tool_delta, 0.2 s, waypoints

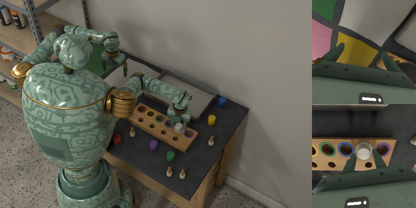R 114 1354 1062, 1 100 0, 94 0 -35, 48. L -218 1254 1346, 0 100 0, 94 0 -35, 110. Base. Camera 1413, 0 75 66, 100 0 0

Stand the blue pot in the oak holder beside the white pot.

R501501477500500500500 L500500500
